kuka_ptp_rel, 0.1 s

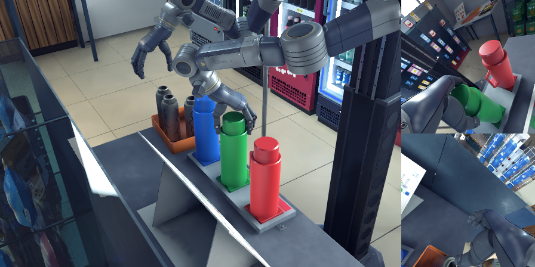R joints 76 39 -57 107 34 -87 7, 464 -394 301, 0 0 -100, 98 -18 0, 79, tips 15 0 124, 21 93 125, 4 93 125, -12 94 121, -27 92 108. L joints -30 74 -88 27 93 -110 -159, 404 -95 205, 1 -1 -100, 80 -60 1, 68, tips 15 -8 125, 22 -91 125, 4 -90 125, -13 -83 121, -28 -85 109. Torso joints 797. Base. Camera 1020 658 844, -46 -69 -55, -81 59 -6

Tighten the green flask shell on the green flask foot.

R: GRIP(78.0)
L: GRIP(54.3)
L: SET_thumb({thumb_x -2.0, thumb_y 38.5, thumb_z 10.5})
L: SET_index({index_x 1.3, index_y -24.4, index_z 2.0})
L: SET_middle({middle_x -1.2, middle_y -14.0, middle_z 2.0})
